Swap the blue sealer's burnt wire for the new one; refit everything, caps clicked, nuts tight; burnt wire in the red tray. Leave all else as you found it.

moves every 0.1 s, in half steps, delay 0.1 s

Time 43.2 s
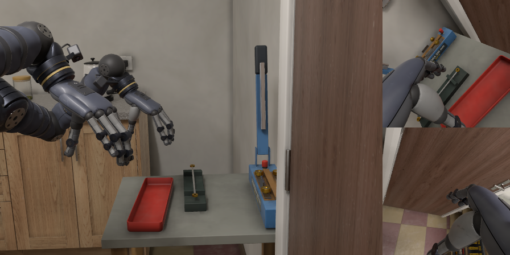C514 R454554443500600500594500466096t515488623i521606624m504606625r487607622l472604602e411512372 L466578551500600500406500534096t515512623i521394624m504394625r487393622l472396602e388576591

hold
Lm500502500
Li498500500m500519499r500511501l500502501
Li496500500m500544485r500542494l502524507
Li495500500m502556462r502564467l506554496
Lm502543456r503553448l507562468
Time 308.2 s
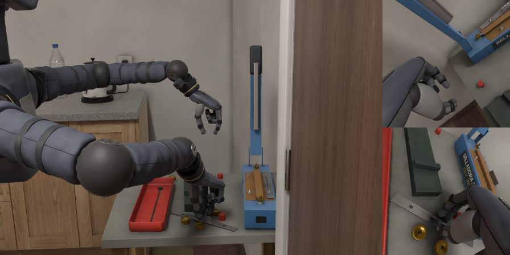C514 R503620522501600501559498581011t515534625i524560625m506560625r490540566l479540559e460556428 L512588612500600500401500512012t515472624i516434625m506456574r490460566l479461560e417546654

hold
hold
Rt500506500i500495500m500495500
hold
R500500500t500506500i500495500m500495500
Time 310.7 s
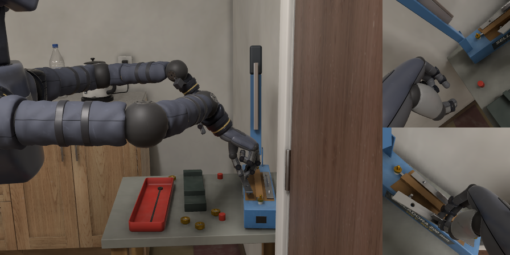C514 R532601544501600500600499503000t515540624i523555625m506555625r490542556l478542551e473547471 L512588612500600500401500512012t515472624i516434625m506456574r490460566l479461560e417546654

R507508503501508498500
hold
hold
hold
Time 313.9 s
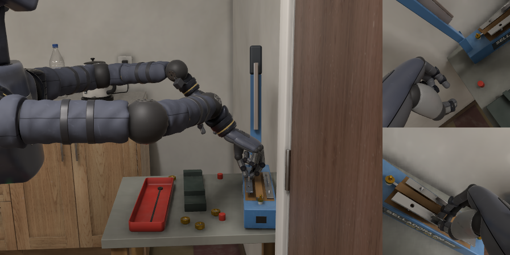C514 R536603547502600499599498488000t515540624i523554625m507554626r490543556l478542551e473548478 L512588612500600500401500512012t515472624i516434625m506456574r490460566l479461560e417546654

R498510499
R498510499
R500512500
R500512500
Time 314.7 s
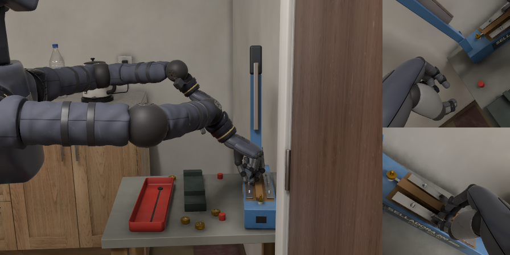C514 R536607547502600499599498488000t515540624i523554625m507554626r490543556l478542551e473550478 L512588612500600500401500512012t515472624i516434625m506456574r490460566l479461560e417546654

hold
Rt501510497i499496499m499495497 L496506476t500505500i500496500
R499496497t500503499i500499499m500498499 L490514449
R498476495t500499500i500501500m500501500 L482522424
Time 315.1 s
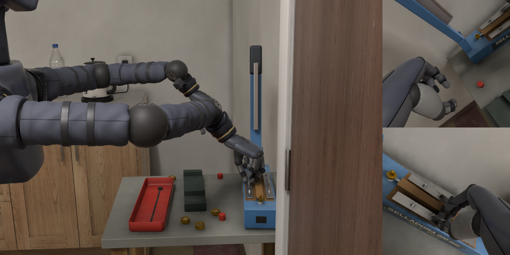C514 R536607547502600499599498488000t515540624i523554625m507554626r490543556l478542551e473550478 L512589610500600500401500512013t515473624i516433625m506456574r490460566l479461560e418546654

R495452487t500498500i500502500m500502500 L479526407501500498500
R484442458t500497500i500503500m500503500 L477528397
R473442426t500495500i500504500m500505500r500499502l500499501 L475528392e543508469
R467446405501500503500r500498504l500499503 L476530390
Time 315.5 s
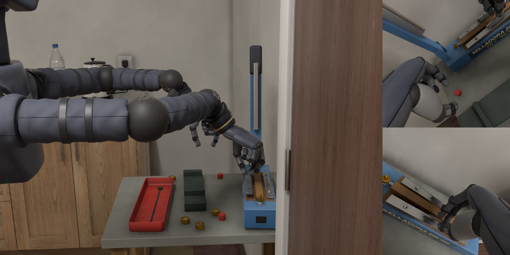C514 R534598543502600499599498488003t515538625i523556625m506557626r490543556l478542551e473546472 L507594591501600500401501512019t515477624i516430625m506456574r490460566l479461560e424549650

R466448398r500498507l501498506 L476528390499500497500
R465450400l501499504 L475530392
R462452401 L475530396
R463452404500498504500r500500502l500500502 L476532394e555516433
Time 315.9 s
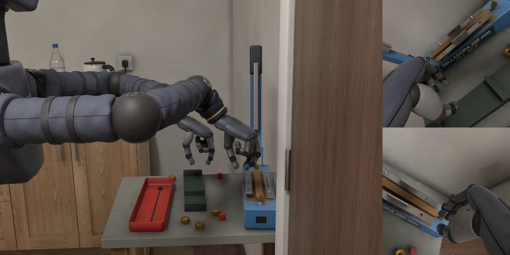C514 R528588524502600500599498488011t515534625i523559625m507560626r490541561l478540555e470539449 L503600570502600500401502512019t515477624i516430625m506456574r490460566l479461560e435553640

R466454407r500500502 L475530392
R474464424 L477528392501500498500
R481474450r500500502l500500502 L476530394
R491488476 L478530400
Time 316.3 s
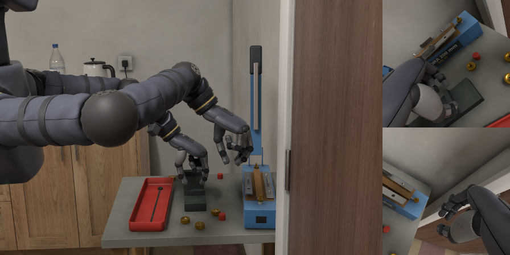C514 R520578504501600500599499489011t515534625i523559625m507560626r490541564l478540557e462536430 L497607546502600500401502512019t515477624i516430625m506456574r490460566l479461560e447558624

L479528407e531522415
R500500500r500500501l501499501 L482522424499500497500e522512429
L486516445
L493508472
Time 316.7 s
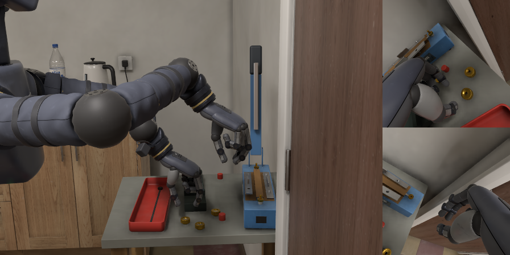C514 R518575499500600500599500489011t515534625i523559625m507560626r490541565l478540559e460535428 L493613524503600500401503512019t515477624i516430625m506456574r490460566l479461560e454563606

hold
hold
hold
hold
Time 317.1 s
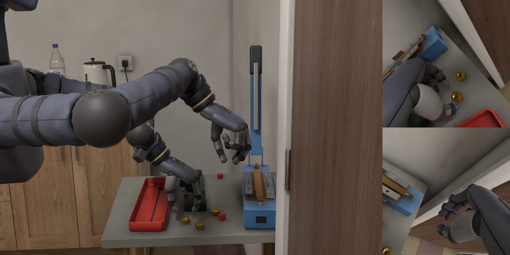C514 R518576499500600500599500489011t515534625i523559625m507560626r490540566l479539560e460535428 L492615519504600500401504512019t515477624i516430625m506456574r490460566l479461560e454564603

hold
L500498500
hold
hold
hold
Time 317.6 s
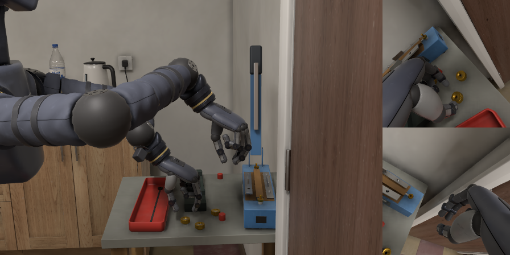C514 R518576499500600500599500489011t515534625i523559625m507560626r490540566l479539560e460535428 L492615519504600500401504512019t515477624i516430625m506456574r490460566l479461560e454563603

L499518502
L497534501
L497536501
L498526499
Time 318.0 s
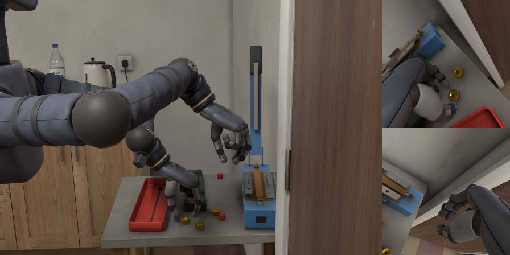C514 R518576499500600500599500489011t515534625i523559625m507560626r490540566l479539560e460535428 L491619519504600500401504512019t515477624i516430625m506456574r490460566l479461560e454566603

L500514500
L500504500
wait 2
Lt500496500i500504500
L500500500
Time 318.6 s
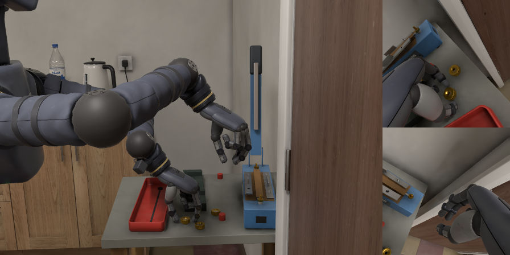C514 R518576499500600500599500489011t515534625i523559625m507560626r490540566l479539560e460535428 L491622519504600500401504512019t515477624i516430625m506456574r490460566l479461560e453568603

Li499505500
Lt500497500i500505500
Lt500497500i500505500
Li500505500
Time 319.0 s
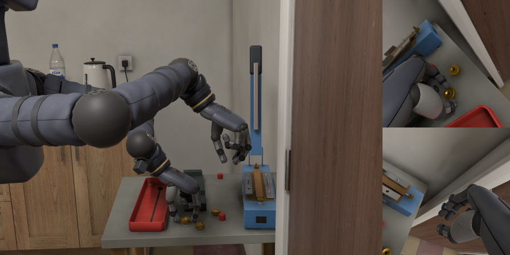C514 R518576499500600500599500489011t515534625i523559625m507560626r490540566l479539560e460535428 L491622519504600500401504512011t516472624i515435626m506456574r490460566l479461560e453568603

Lt500500501i500501500
Lt500496499i501505498
Lt500490498i501510497m500500497r500500497l500500498
Lt501486496i502514496l501500497
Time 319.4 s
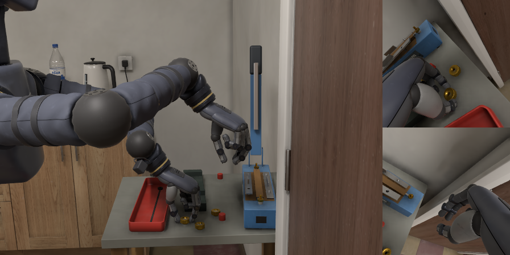C514 R518576499500600500599500489011t515534625i523559625m507560626r490540566l479539560e460535428 L491622519504600500401504512010t515472624i516438625m506456574r490460566l479461560e453568603

Lm500500497
Lt501485496i502514496m500500497r500500497l501499497
Lt502485496m500500497
Lm500500497r500500497l500500498
